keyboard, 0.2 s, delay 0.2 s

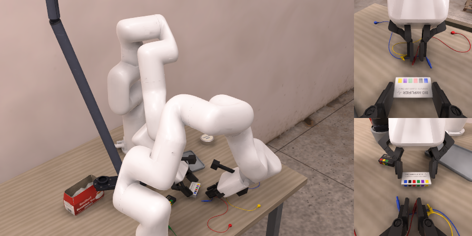R 125 1185 1338, -72 65 22, 30 0 95, 14. L 39 1187 1373, 68 71 -20, -29 0 -96, 69. Camera 1215, 0 54 84, 100 1 0

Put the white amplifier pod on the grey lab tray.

R> d13 r34 s4 k1 l2 z40 L> a5 r19 w15 q7 x9
